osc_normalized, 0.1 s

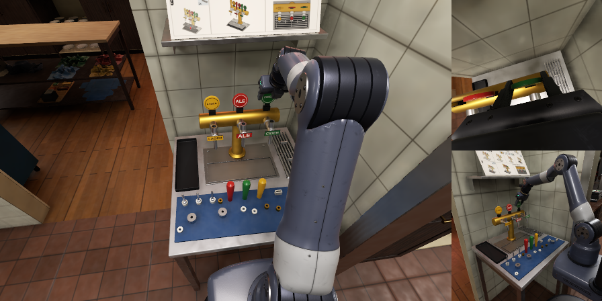R 684 -112 313, 54 0 -84, -1 -100 -1, 58. Base. Head -8 47. Camera 20 143 756, 67 -9 -74, -13 -99 0

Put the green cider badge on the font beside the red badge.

[0.000, 0.000, -0.013, 0.000, 0.000, 0.000, 0.03, 0.000, 0.000, 0.000, 0.000, 0.000]
